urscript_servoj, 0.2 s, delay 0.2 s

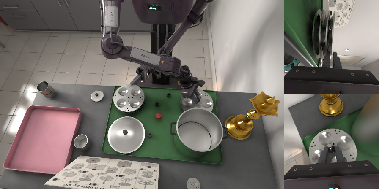R joints 69 0 -106 82 -35 -25 -87, 414 216 80, 24 51 -83, 90 -43 0, 22. L joints -29 -5 -37 81 -4 29 67, 327 -156 67, 81 -58 0, 0 -1 100, 8. Torso joints 820. Base. Camera 896 27 996, -47 -11 -88, -10 99 -7
servoj([1.1962, -0.0040, -1.8534, 1.4240, -0.6035, -0.4374, -1.5196]) # right
rq_move(203) # right
servoj([-0.5075, -0.0888, -0.6417, 1.4168, -0.0772, 0.5050, 1.1636]) # left
rq_move(236) # left
set_torso([0.820])
set_base([0.000, 0.000, 0.0000])

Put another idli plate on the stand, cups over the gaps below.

servoj([1.1634, -0.0161, -1.8886, 1.3752, -0.5477, -0.4269, -1.5561]) # right
rq_move(228) # right
servoj([-0.4932, -0.1001, -0.6407, 1.4042, -0.0769, 0.4998, 1.1638]) # left
rq_move(234) # left
set_base([0.000, 0.000, 0.0003])
